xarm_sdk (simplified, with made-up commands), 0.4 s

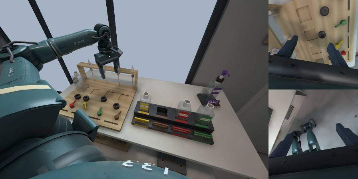R 339 -351 1151, 0 0 -100, -34 -94 0, 110. L 399 483 1021, 0 0 -100, -99 10 0, 76. Base. Head 39 40. Camera 95 54 1335, 59 48 -65, 64 -77 0
right.set_servo_cartesian([338.7, -351.3, 1150.9, 180.0, 0.0, -19.8])
right.set_gripper_position(850)
left.set_servo_cartesian([398.9, 482.7, 1021.5, 179.9, -0.3, -95.8])
left.set_gripper_position(589)
base.move(0.0, 0.0, 0.0)
head.move(39.4, 40.5)

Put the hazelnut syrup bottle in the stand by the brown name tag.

left.set_servo_cartesian([361.0, 598.2, 1024.6, 179.8, 0.2, -80.8])
